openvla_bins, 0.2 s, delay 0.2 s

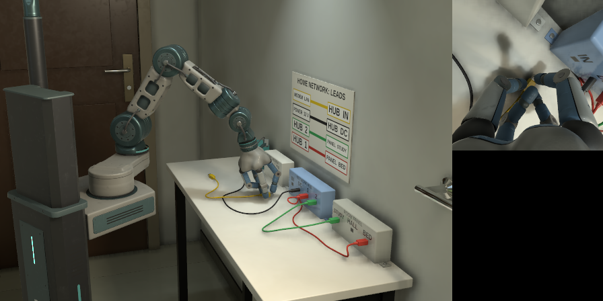R 125 136 1863, 30 90 31, 18 26 -95, 11, tips 0 -15 158, 30 0 157, 0 16 160, 12 0 137. Base. Camera 666, 0 -96 -28

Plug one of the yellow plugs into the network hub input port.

128 128 128 128 128 128 0 128 132 128 128 128 128 128 128 128 128 128 128 128 128 128
